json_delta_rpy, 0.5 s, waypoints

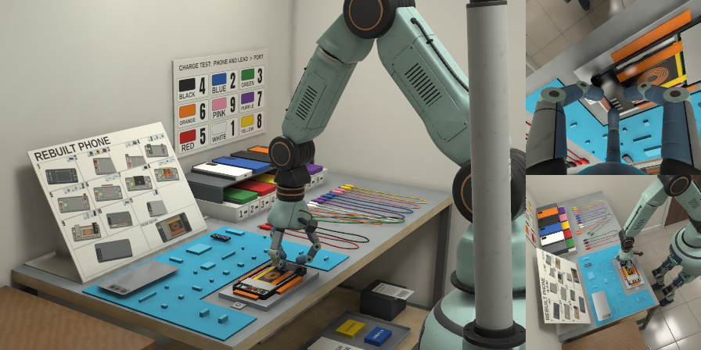R 414 -44 26, 1 0 -100, 86 51 1, 31, tips 0 -23 132, 20 12 132, -20 12 132. Base. Camera -320 1192 614, 53 -81 -26, -84 -55 1

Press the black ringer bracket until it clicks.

{"arm": {"position": {"x": -0.5, "y": 4.4, "z": 0.0}, "rotation": {"roll": -0.4, "pitch": 0.2, "yaw": -0.5}, "grip": 0.11, "thumb": {"thumb_x": 0.0, "thumb_y": 6.7, "thumb_z": 0.1}, "index": {"index_x": -7.5, "index_y": -4.6, "index_z": 0.1}, "middle": {"middle_x": 7.5, "middle_y": -4.4, "middle_z": 0.1}}, "base": {"forward": -0.3, "left": 0.2, "turn_left": 0.0}}
